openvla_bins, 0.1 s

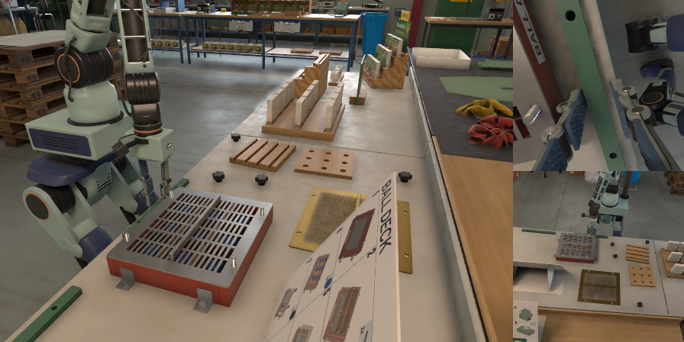R -248 70 895, -1 89 46, -95 -15 28, 32. Base. Camera 500, 0 -89 -46

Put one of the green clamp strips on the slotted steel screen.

128 128 128 128 128 128 0 128 128 128
